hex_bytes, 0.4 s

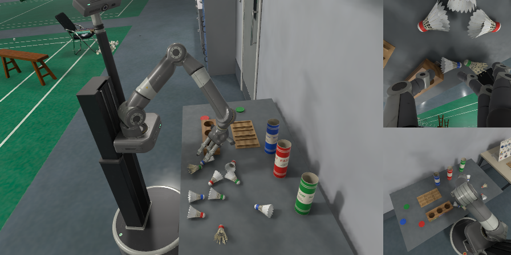R 43 999 1136, -22 95 20, -72 -2 -69, 52, tips 0 -41 175, 30 108 170, 0 35 178, -30 106 170. Base. Camera 1133, -6 59 80, 100 9 0

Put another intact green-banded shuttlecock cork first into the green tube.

8456FC6D392D7298F0BBB8008397FF8008D775A8007E48118008F874A800800800
